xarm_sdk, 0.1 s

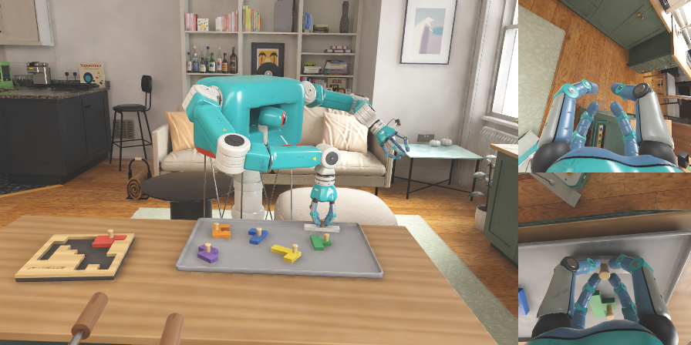R 498 -143 35, 0 -1 -100, 99 -13 0, 21, tips 0 -18 122, 17 0 122, 0 17 122, -17 0 122. L 498 371 178, 75 16 -65, 60 27 76, 30, tips 0 22 123, 22 0 123, 0 -21 123, -21 0 123. Base. Camera 1205 -1142 533, -68 68 -27, 71 71 2
right.set_servo_cartesian([498.4, -142.9, 34.5, 179.9, 0.4, 82.8])
right.set_gripper_position(141)
right.move_thumb(0.0, -17.5, 122.2)
right.move_index(16.9, 0.0, 121.9)
right.move_middle(0.0, 16.8, 121.9)
right.move_ring(-16.9, 0.0, 121.9)
left.set_servo_cartesian([497.7, 371.4, 178.0, 130.6, 5.9, 107.2])
left.set_gripper_position(199)
left.move_thumb(0.0, 21.7, 123.1)
left.move_index(21.6, 0.0, 123.2)
left.move_middle(0.0, -21.3, 122.6)
left.move_ring(-21.3, 0.0, 123.0)
base.move(0.0, 0.0, 0.0)

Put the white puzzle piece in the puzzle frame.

right.set_servo_cartesian([498.3, -143.7, 33.7, 179.9, 0.3, 82.8])
right.set_gripper_position(117)
right.move_thumb(0.0, -17.5, 123.2)
right.move_index(17.9, 0.0, 122.9)
right.move_middle(0.0, 17.8, 122.9)
right.move_ring(-17.9, 0.0, 122.9)
left.set_servo_cartesian([497.8, 371.3, 178.1, 130.6, 5.9, 107.2])
left.move_index(21.7, 0.0, 123.2)
left.move_middle(0.0, -21.4, 122.6)
left.move_ring(-21.1, 0.0, 122.9)
base.move(0.2, 0.0, 0.0)
